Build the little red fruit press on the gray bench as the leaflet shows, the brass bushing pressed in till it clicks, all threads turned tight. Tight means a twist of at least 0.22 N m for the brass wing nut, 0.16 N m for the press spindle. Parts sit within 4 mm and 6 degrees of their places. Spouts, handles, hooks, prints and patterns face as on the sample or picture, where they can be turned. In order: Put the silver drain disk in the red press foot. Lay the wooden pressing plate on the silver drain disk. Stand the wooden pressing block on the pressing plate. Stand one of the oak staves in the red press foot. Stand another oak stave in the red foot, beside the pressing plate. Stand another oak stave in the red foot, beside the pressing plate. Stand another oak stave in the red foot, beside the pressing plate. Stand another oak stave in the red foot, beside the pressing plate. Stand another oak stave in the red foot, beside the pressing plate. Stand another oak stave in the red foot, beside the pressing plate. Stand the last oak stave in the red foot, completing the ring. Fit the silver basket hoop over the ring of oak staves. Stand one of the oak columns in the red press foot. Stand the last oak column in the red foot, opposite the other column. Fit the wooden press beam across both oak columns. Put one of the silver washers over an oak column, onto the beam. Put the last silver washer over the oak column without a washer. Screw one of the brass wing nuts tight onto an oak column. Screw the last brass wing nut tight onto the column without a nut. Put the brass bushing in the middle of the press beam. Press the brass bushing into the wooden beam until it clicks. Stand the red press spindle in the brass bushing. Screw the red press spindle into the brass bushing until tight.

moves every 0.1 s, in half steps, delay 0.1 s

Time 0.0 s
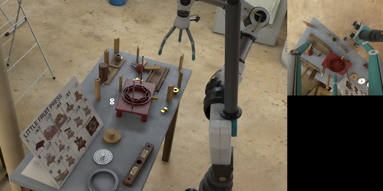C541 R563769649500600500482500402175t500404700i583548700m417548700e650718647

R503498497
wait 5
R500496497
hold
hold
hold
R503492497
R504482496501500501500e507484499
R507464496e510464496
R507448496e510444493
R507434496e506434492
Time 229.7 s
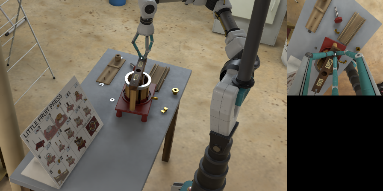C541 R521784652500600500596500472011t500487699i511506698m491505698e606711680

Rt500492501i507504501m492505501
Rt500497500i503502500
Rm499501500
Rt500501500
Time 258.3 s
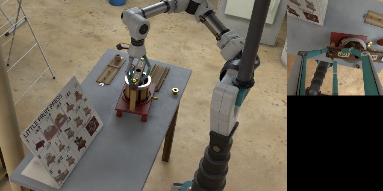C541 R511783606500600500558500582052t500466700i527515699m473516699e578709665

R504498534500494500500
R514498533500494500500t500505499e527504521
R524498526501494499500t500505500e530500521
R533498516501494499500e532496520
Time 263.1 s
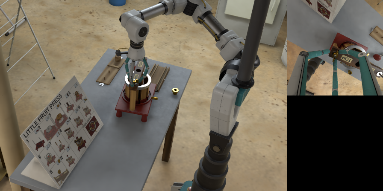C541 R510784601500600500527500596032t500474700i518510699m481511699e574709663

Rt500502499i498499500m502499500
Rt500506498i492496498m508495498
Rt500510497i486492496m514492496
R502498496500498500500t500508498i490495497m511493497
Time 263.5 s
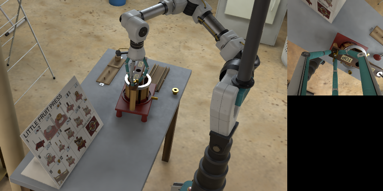C541 R510784601500600500527500596022t500480698i513508698m485510699e574709663

R502498496500492500500t500503500i495497499m505496499
hold
R500498494500528500500
R500498494500570500500t500501500
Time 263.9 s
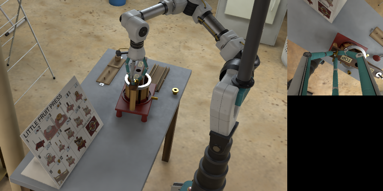C541 R510784602500600500525500597015t500485698i512507698m489508698e574710663

R500498494500604500500
R502498493500618500500t500503500i493497498m505494498e509476495
R502498493500622500500
R502498493500624500500m504492498
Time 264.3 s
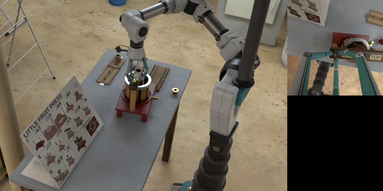C541 R510784602500600500572500569015t500486698i512505698m490510698e575706662

R500498494500624500500t500503499i492499498
R500498494500624500500e510470491
R500498494500624500500m503492498
R500498494501626501500m502491498
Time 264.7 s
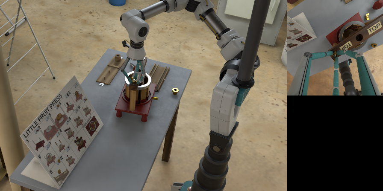C541 R510784602500600500600500506014t500485698i512504698m491511698e576701660

R500498494500626500500i492500498
R499498496500624500500i492501498m500490499
R497498494500616500500t500504499i492502498m499489499e509470486
R496498496500608500500t500506498i494499498m497488499
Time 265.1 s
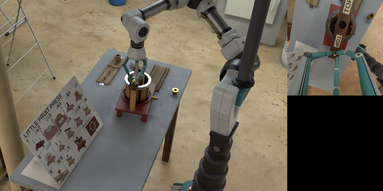C541 R511784601500600500580500441014t500484698i510505698m494512698e577697658

R496498496500596500500i495499499m497487499
R496498498500586500500i496499499
R496498501501572501500
R496498501501562501500t500507498i498498499m493486500
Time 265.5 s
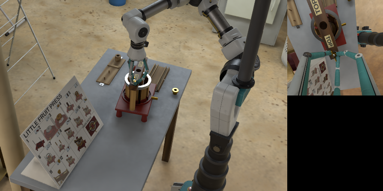C541 R511784601500600500539500408015t500483699i508506698m498513697e578692655

R496498501500556500500
R497498503500550500500
R497498503500536500500i498498499
R500498503
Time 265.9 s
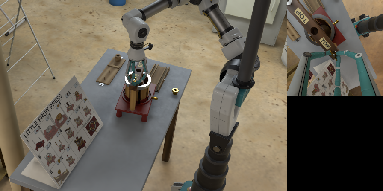C541 R510784600500600500511500401016t500482699i510505698m501515696e579690654

R500498503500510500500
hold
Ri497498499m489486501
hold
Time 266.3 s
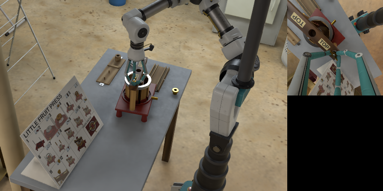C541 R510784600500600500506500400016t500482699i510505698m501515696e579690654

R501498499500500500500
hold
hold
Ri497497499
R501498499500500500500
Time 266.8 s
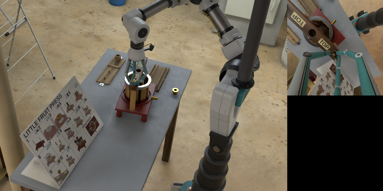C541 R510784600500600500507500400016t500482699i510504698m501514696e579690654

hold
hold
hold
R501498501501466499500t500506499i498498500m494493501
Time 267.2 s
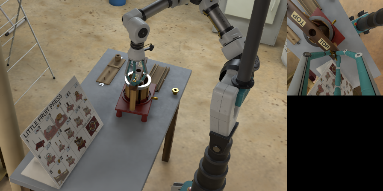C541 R510784600499600500508500400016t500482699i510504698m501514696e579690654

R501496504501424499500t500502500i500499500m498497501
R498496504500392500500t500499500i501500500m500501500
R497496503500386500500t500498500i502500500m500501500
R499494501500406500500t500497500i501500499m500502499
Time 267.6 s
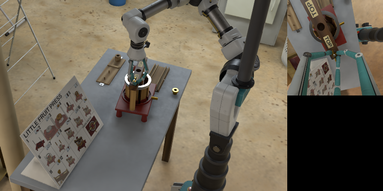C541 R510784601500600500555500416018t500481699i512506699m499514697e578695657

R500490497500434500500t500497500i501500499m498502499
R502478496500464500500t500497500i502501499m497502500e503500503
R502462496t500499500i501500500m498501500
R501442499t500499500i505504501m489500502
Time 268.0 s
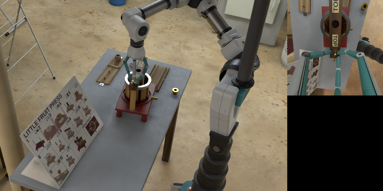C541 R510781601500600500577500436024t500478699i514506698m497516697e578696658

R503426506500504500500i505504501m487498502
R503416530500514500500i505504501m487497502
R505410558500524500500m492497501
R507416594501532499500i501502501
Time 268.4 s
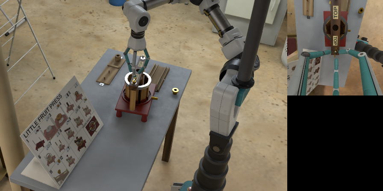C541 R511767607500600500571500430032t500477699i520510699m482513699e583692658

R509426622501540499500
R511448642501546499500m499499500e569498540
R513468653500550500500e569506543
R513496656500554500500
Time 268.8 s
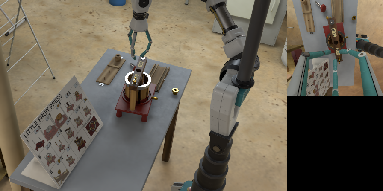C541 R512759628500600499554499416033t500477699i520512700m481511699e594691664

R512520655501556501500t500499501
R509552646503558500500
R509576633501560499500
R508600615501560499500
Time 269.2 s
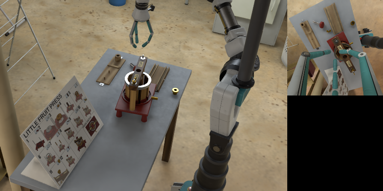C541 R514765653500600499524499403034t500476700i520512700m480511699e602696672

R507618599501560499500
R505634582503558500500e514570539
R506642568503556500500e506574536
R505650553501554501500e502574531
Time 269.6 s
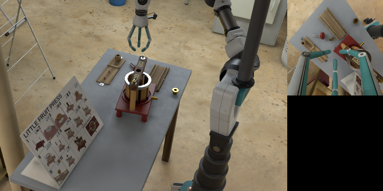C541 R515790670500600500486500401034t500476700i520512700m480511699e604707678

R505654538501552501500e496580528
R505654526501548501500e493584525
R502652517500544500500
R501636510500536500500
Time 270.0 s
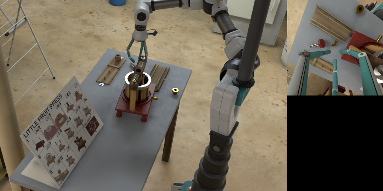C541 R516813675500600500462500407034t500476700i520512700m480511699e602720682

R501616504501528501500
R500584500501518501500
R501558499501510501500
R501532499
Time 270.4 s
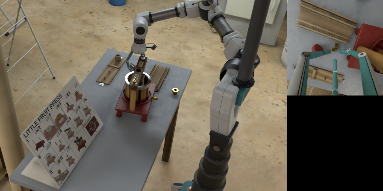C541 R516829676500600500450500413034t500476700i520512700m480511699e600727683

R501516499
hold
R502500496
hold
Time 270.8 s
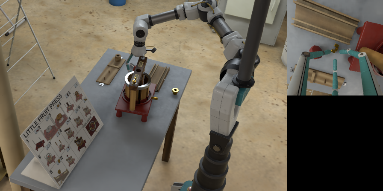C541 R516832676500600500450500413034t500476700i520512700m480511699e599728683

hold
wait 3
R500496497500502500500
hold
hold
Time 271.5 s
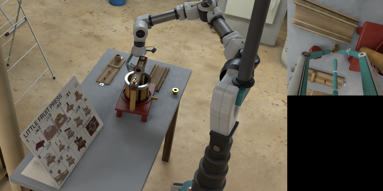C541 R516832676500600500449500414034t500476700i520512700m480511699e599728683

hold
R501508510500498500500
R499520520500496500500
R499530523500496500500
R499532514
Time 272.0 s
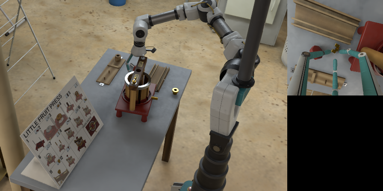C541 R516834678500600500450500413034t500476700i520512700m480511699e599730683

R499522501
R497510494
R496500490
R495500488i503501501
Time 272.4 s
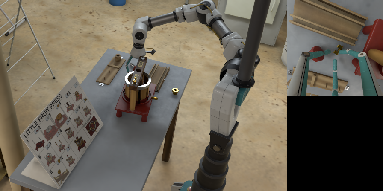C541 R515837679500600500451500413032t500476700i518511699m480511699e598732683

R495500486i503502501
R495500486i503503501
R495500486i503504501
R495502486i503504501
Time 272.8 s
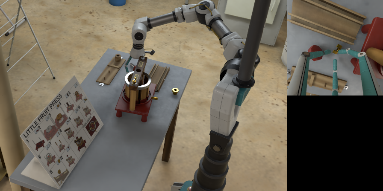C541 R514837677500600500451500413033t500476700i520510699m480511699e597732682

R495504486i502503501
R496500487
R498488491
R500476492i499499500
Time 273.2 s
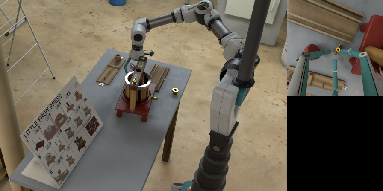C541 R513838675500600500451500413036t500476700i522514700m480511699e596732682

R509468489i498498500
R516466482
R522470480
R522476480
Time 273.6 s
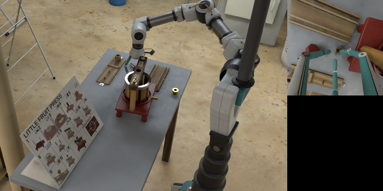C541 R515833673500600500451500413034t500476700i520512700m480511699e599729682

hold
hold
hold
Rt500502500i498499500m501499501
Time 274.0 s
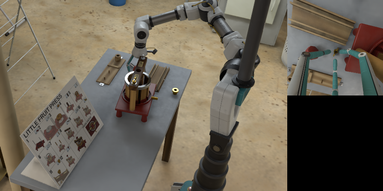C541 R517831672500600500451500413033t500477700i520512700m480511699e600728683

R502498496t500505498i494496498m504498499
Rt500502500i499499500m501500501
hold
Rm499501501
R500498497
hold
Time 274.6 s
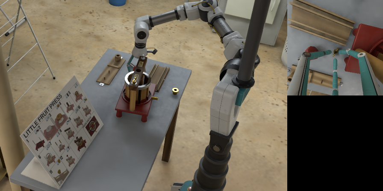C541 R517832672500600500451500413030t500479700i519511700m482511700e600728683

hold
R500510500487500501500
R500522503477500502500
R500534506470500503500
R501536504470500503500t500504500i497498500m503498500
R501538501t500506500i495497500m505497500
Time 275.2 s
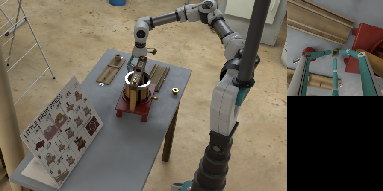C541 R517836672499599488451489414030t500479700i519511700m482511700e602735684

R501536499t500506500m505497500e496528501
R500526497t500506500i495497500m505497500
Rt500506500i495497500m505497500
Rt500501500i495497500m505496500
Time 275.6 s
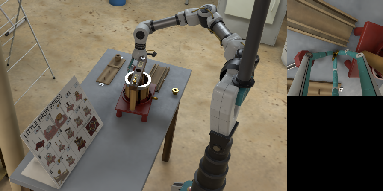C541 R517841672499598481451483415017t500486700i513508700m487508700e601738684

Rt500503499i496497498m504496498
R500504497t500508497i491494496m510493495
Rt500513495i486491493m515490492
Rt500513495i484491493m516489493
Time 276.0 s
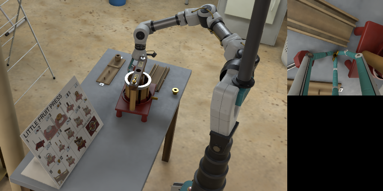C541 R516841672498598481451483415014t500487699i512507700m489508700e601738684

hold
Ri485491494
hold
hold
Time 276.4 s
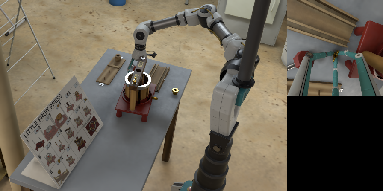C541 R516841672498598481451483415013t500488698i511507699m489508699e601738684

R502486496500498500500
R502470496501490501500
R497442494503470506500
R495418491507448510500
R486398485509424513500
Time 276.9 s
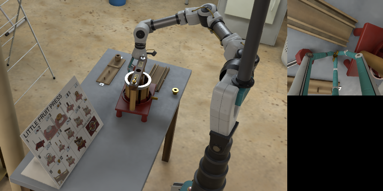C541 R516834671498598482464483408013t500488699i511507699m489508699e603735685

R482388481512406516500m515488494
R477384478515392516500e495452491
R477388475515386516500e491456490
R476392474515382513500e485456487
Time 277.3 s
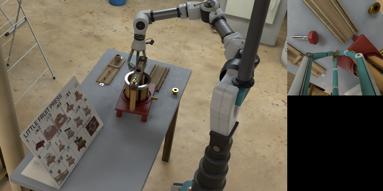C541 R513818669497599488513488401013t500488699i511507699m489508700e602727683

R477398472515382511500e484458485
R479400471517380509500
R481404471517380506500t500511497m515487493
R486404470517380506500
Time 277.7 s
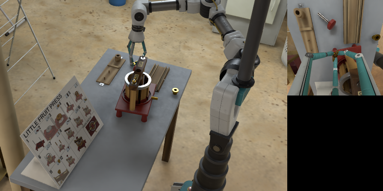C541 R509802666497600495572499431013t500488699i511507699m489508700e599720681

R487404468517382504500
R490404468517382501500
R494404467518382499500e489462483
R501404466519382497500t500513496i488491495m516489493e494456481
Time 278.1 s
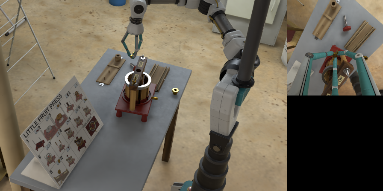C541 R507786662496600502600504492013t500487699i510506699m488506700e597714678

R510404466517382495500
R520404465517384492500
R530410464517388492500
R541428468516402491500
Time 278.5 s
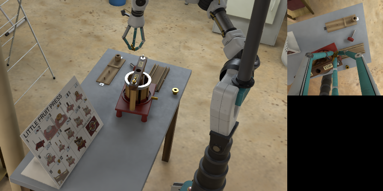C541 R508771657495599509583499556013t500487699i510506699m488507700e597707675

R552452471514416492500
R555486477513428491500
R552518482510434491500e537508517
R542548489512434489500
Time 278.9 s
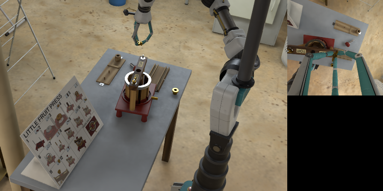C541 R516764653494599514546490588013t500487699i510506699m488507700e602705677

R530568491510436491500
R519566494507452490500
R509552495505470493500
R504532496
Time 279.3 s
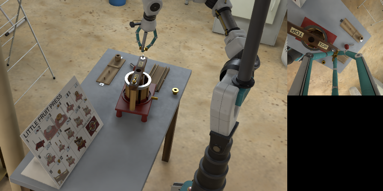C541 R521774652493598518514483598013t500487699i510506699m488507700e605709679

hold
hold
hold
R500498497
